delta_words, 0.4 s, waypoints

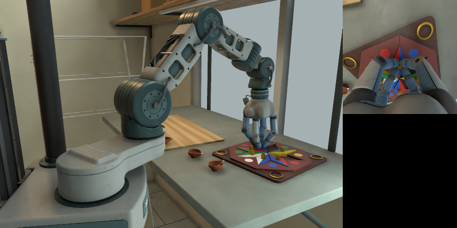R 306 333 934, 4 100 -3, 85 -5 -53, 9, tips 0 -14 157, 14 0 157, 0 14 158, -15 0 157. Base. Camera 368, 0 23 97, 100 2 0

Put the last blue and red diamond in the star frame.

R up 2 close 2i500500500m500500500r500500500 B500500500
